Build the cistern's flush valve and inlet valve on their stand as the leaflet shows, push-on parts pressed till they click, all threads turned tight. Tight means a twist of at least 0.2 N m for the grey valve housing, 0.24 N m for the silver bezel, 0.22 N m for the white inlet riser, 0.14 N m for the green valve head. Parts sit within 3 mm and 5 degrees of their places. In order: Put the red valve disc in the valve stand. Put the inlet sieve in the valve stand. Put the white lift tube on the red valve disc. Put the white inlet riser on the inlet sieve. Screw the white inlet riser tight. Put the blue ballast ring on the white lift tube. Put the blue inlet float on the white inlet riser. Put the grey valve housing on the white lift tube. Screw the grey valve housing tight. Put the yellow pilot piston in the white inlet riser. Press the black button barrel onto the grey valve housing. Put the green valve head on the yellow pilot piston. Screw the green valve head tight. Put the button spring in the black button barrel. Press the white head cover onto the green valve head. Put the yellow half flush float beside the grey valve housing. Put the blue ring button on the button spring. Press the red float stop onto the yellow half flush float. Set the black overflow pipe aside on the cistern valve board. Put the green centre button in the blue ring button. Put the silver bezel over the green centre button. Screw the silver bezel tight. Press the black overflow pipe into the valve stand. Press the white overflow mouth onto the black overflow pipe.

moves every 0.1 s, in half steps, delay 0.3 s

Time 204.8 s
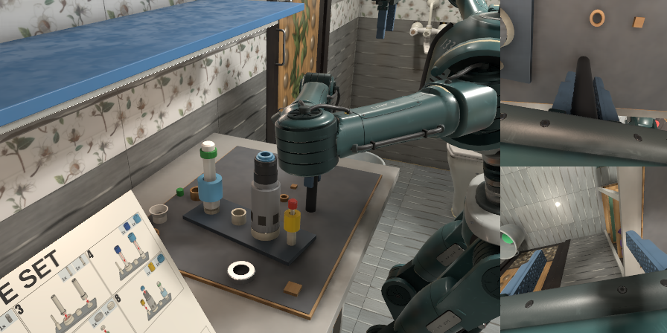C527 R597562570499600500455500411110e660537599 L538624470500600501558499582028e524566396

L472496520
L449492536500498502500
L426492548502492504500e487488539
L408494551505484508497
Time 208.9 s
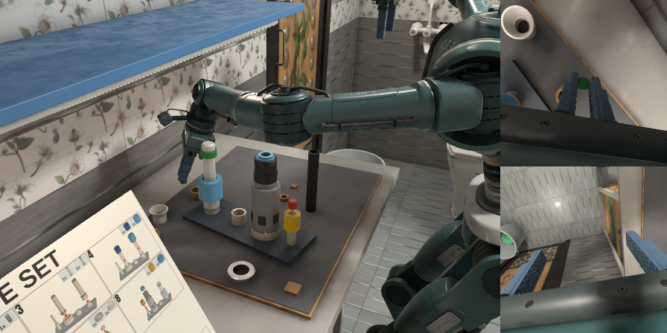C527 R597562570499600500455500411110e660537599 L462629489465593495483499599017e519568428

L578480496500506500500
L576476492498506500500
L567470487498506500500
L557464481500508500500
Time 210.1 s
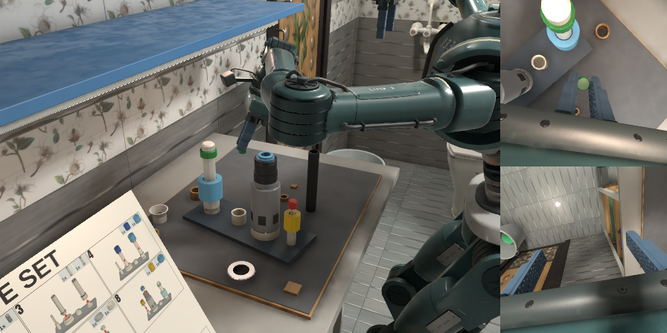C527 R597562570499600500455500411110e660537599 L499603477463593500498499600017e521557403

L531462433500508500500
L529468432500506498500
L524476428500504498500
L519482430500504500500
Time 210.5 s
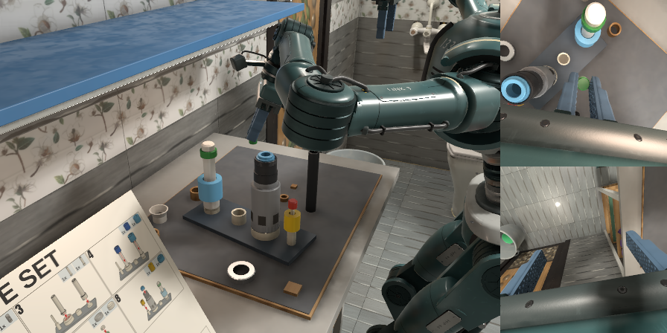C527 R597562570499600500455500411110e660537599 L505593464463593502504499600017e526553390

L511490439500504500500
L504496454
L502500474498502498500
hold
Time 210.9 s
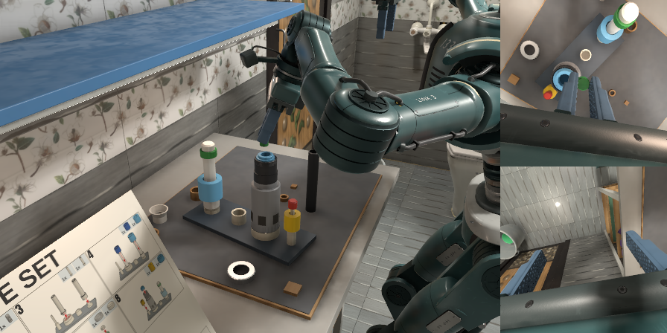C527 R597562570499600500455500411110e660537599 L509588449463593504508499600017e535553375

hold
L498500500
hold
L498508500
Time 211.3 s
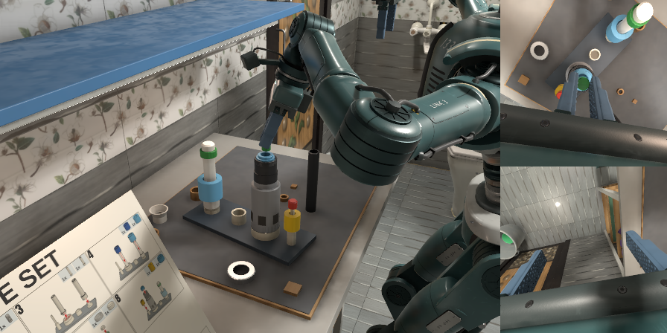C527 R597562570499600500455500411110e660537599 L510588445464593504510500600017e540554370

L498518500
L498522500
L500520500
L500512500
hold
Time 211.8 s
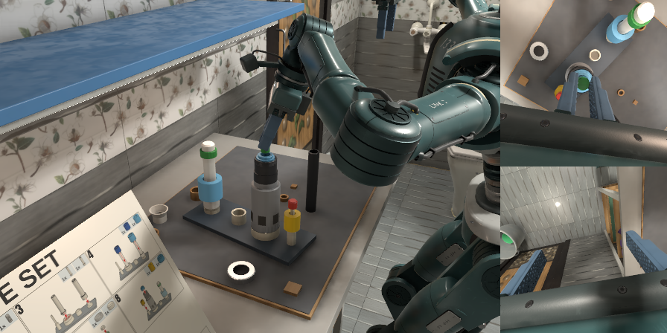C527 R597562570499600500455500411110e660537599 L509590445464593504509500600017e540555370

hold
hold
L500500500500500500509
hold
hold
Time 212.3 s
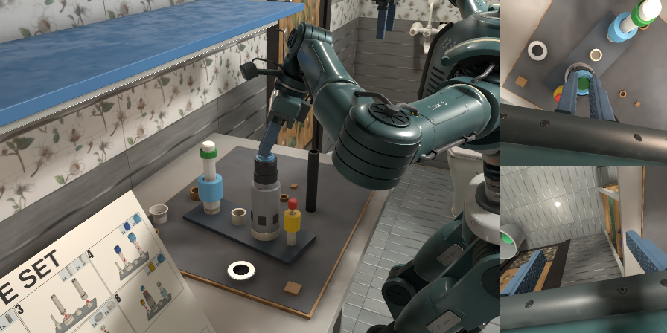C527 R597562570499600500455500411110e660537599 L509592445464593504509500600017e540555369

hold
L488498501
L468494503
L454498498500496498500
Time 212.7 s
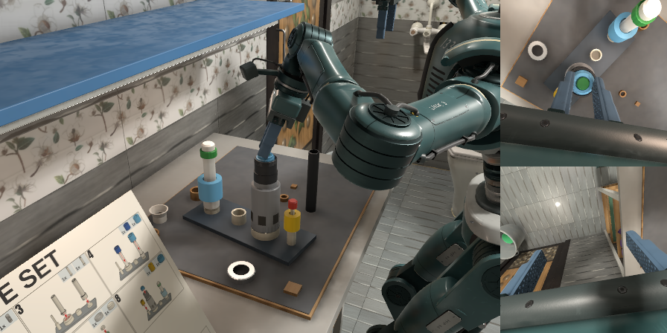C527 R597562570499600500455500411110e660537599 L509592445464593504509500600026e540555369

L451506486500488496500
L457526465501476492540
L469548442501460488500
L482568425503446482500
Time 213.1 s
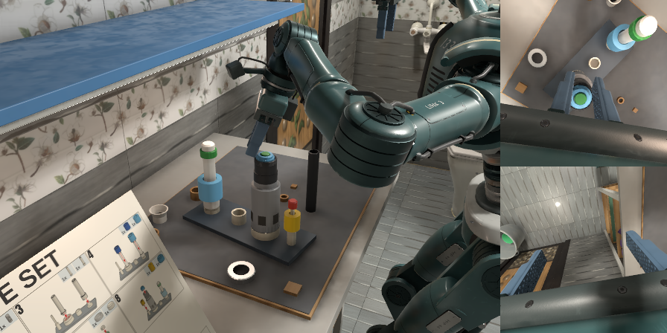C527 R597562570499600500455500411110e660537599 L502592444465594503507500600026e539555371

L494580422506436477500
L502588426508432477500
L507592431510430477500
L507596441513434481500
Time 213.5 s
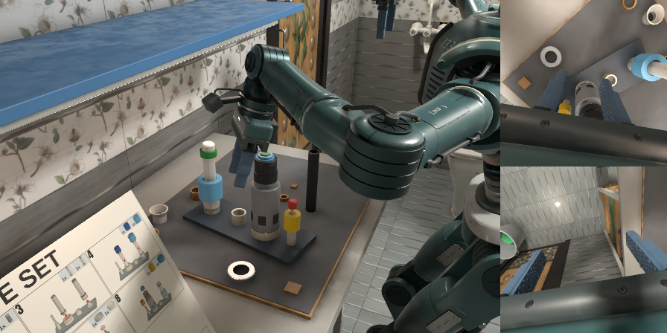C527 R597562570499600500455500411110e660537599 L496603432476597495475499597050e542558368

L508598453513440485500
L505588467511454489500
L505570482508470493500
L502544494506484496500
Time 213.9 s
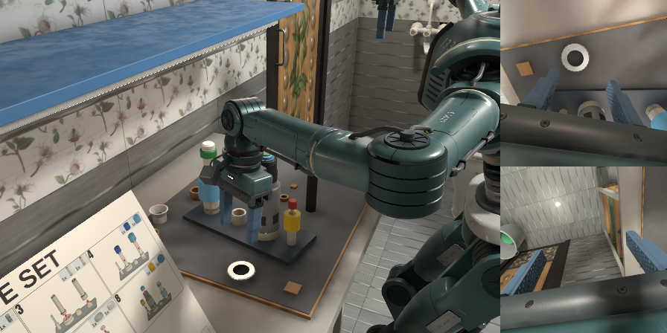C527 R597562570499600500455500411110e660537599 L498623418494600496432499573066e548561363

L500518500502494498500
hold
hold
hold
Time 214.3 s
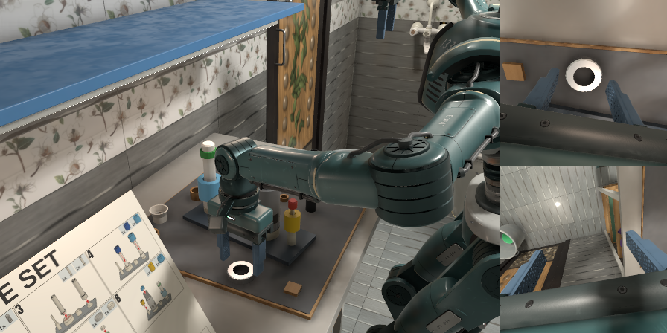C527 R597562570499600500455500411110e660537599 L498636414500600501418500558066e549563361

L500500500
L500502500
L502512500
L500520502
L500524502500500502500
L500520500
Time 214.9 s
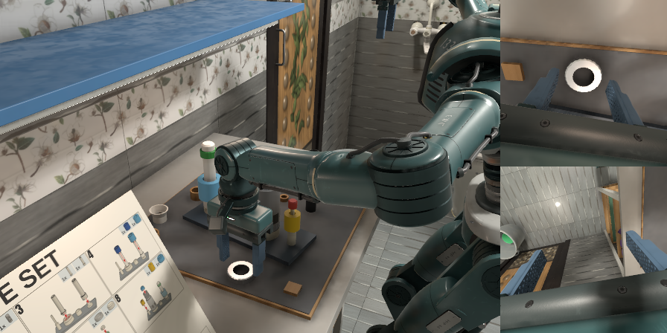C527 R597562570499600500455500411110e660537599 L498636415500600501418500558066e549563362

L500512498
hold
hold
L500500502500500500483
